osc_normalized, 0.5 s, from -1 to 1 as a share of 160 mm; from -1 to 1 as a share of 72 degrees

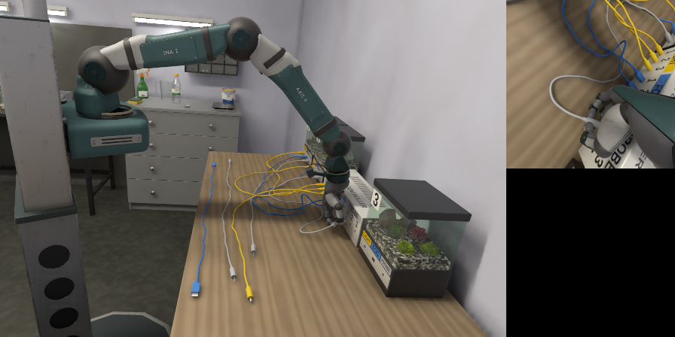R 572 -363 28, -14 -62 -77, 45 65 -61, 1, tips 16 35 107, 22 55 106, 6 45 62. Base. Camera -91 -897 491, 53 77 -35, 84 -54 8

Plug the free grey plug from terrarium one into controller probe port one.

[-0.158, -0.055, 0.057, -0.016, -0.171, -0.321, 1.00, 0.020, 0.039, -0.026, 0.012, -0.020, -0.018, 0.000, 0.000, 0.006, 0.000, 0.000, 0.000]
